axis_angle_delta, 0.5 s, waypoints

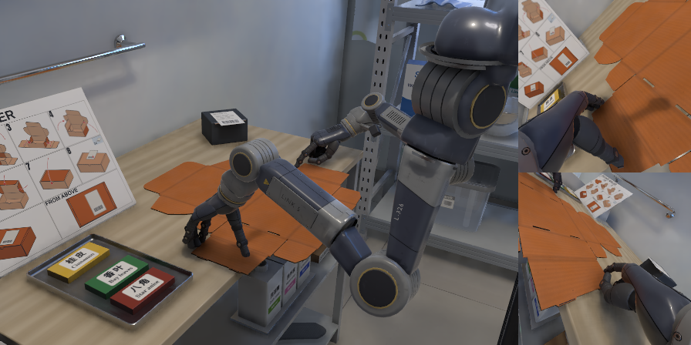R 493 -284 750, 21 18 -96, 74 61 27, 0, tips 33 78 94, 29 109 121, 5 40 64, -10 38 59, -22 37 55. L 476 231 782, -13 2 -99, -99 8 13, 96, tips 15 12 123, 21 -106 124, 4 -105 125, -13 -107 122, -28 -104 102. Base. Camera -22 970 1372, 44 -79 -43, -87 -50 2

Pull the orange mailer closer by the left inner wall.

right position: -0.4 0.2 2.3; rotation: -0.82 0.42 -0.40 0.4; thumb: 0.0 0.0 0.1; index: 0.0 -0.4 0.1; middle: 0.0 0.0 0.0; ring: 0.0 0.0 0.0; little: 0.0 0.0 0.0
left position: 0.4 -0.8 2.6; rotation: -0.05 0.23 -0.97 3.5; thumb: 0.0 0.0 0.0; index: 0.0 0.1 0.0; middle: 0.0 -0.1 0.0
base: 0.0 0.0 0.0
